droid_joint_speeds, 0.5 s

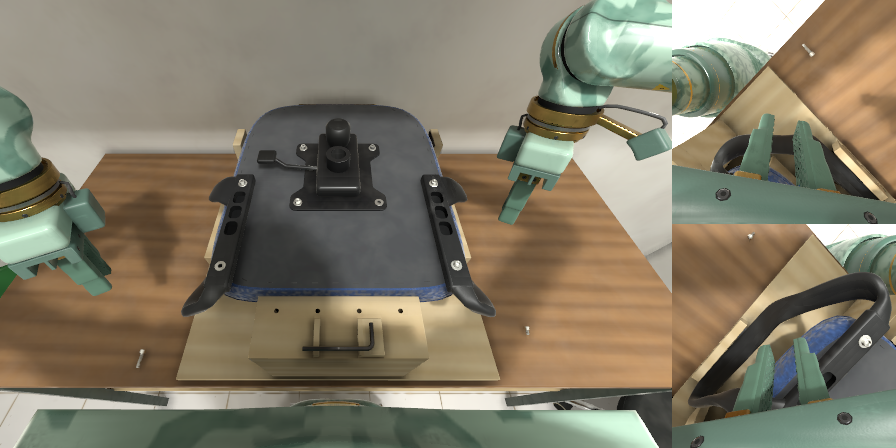R joints 113 55 -105 114 145 -112 37, 387 -257 1067, -22 0 -97, -81 56 18, 19. L joints 89 76 -77 137 -122 127 -41, 282 304 1061, -21 1 -98, 83 53 -17, 19. Torso joints 362. Base. Head 0 54. Camera 130 0 1388, 58 0 -81, 0 -100 0

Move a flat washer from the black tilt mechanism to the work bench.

[-0.21, -0.72, 0.27, -0.27, -0.33, 0.19, -0.36, 0.80, 0.10, -0.70, -0.04, 0.04, -0.09, -0.17, 0.04, 0.80, -0.005, 0.000, 0.000, 0.000, 0.00, 0.00]
